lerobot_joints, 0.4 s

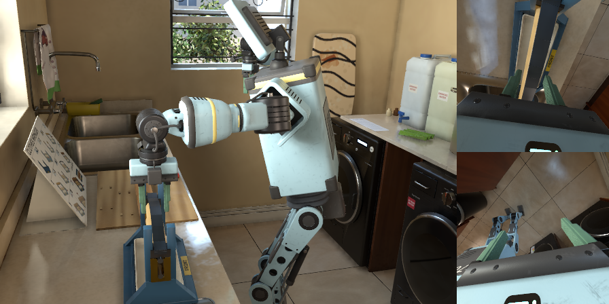R joints 133 86 -78 134 -59 116 -125, 248 -376 293, 0 0 -100, 0 -100 0, 110. L joints 56 109 -49 73 105 -88 -94, 239 755 190, -1 0 -100, -89 -46 1, 45. Torso joints 483. Base. Camera -174 1678 666, 23 -92 -31, -97 -25 3
{"right_j1.pos": 133.1, "right_j2.pos": 86.3, "right_j3.pos": -78.0, "right_j4.pos": 133.9, "right_j5.pos": -58.8, "right_j6.pos": 116.1, "right_j7.pos": -124.7, "right_grip.pos": 100, "left_j1.pos": 56.4, "left_j2.pos": 108.8, "left_j3.pos": -49.3, "left_j4.pos": 73.1, "left_j5.pos": 105.5, "left_j6.pos": -88.2, "left_j7.pos": -93.6, "left_grip.pos": 41, "t1.pos": 483.1, "forward.pos": 0.0, "left.pos": 0.0, "turn_left.pos": 0.0}

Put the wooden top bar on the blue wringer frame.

{"right_j1.pos": 133.2, "right_j2.pos": 86.3, "right_j3.pos": -77.8, "right_j4.pos": 133.9, "right_j5.pos": -58.7, "right_j6.pos": 116.2, "right_j7.pos": -124.6, "right_grip.pos": 100, "left_j1.pos": 51.0, "left_j2.pos": 109.6, "left_j3.pos": -32.9, "left_j4.pos": 69.9, "left_j5.pos": 103.6, "left_j6.pos": -99.5, "left_j7.pos": -93.0, "left_grip.pos": 43, "t1.pos": 482.6, "forward.pos": -0.1, "left.pos": 0.2, "turn_left.pos": 0.0}
